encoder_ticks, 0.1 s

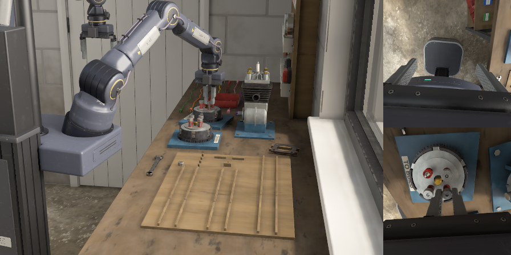R joints 6 53 -22 59 -1 63 -18, 594 -389 98, 0 0 -100, -2 -100 0, 18. L joints -46 28 -6 93 -13 74 46, 377 -20 291, 0 0 -100, 0 -100 0, 110. Torso joints 531. Base. Camera -1390 -1011 668, 90 31 -31, 33 -94 0
2121,2651,1794,2721,2034,2767,1845,18,1519,2363,1984,3101,1901,2888,2574,110,531,0,0,2048

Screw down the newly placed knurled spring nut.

2084,2665,1717,2722,2101,2765,2136,0,1519,2363,1984,3101,1901,2887,2574,110,531,0,0,2048
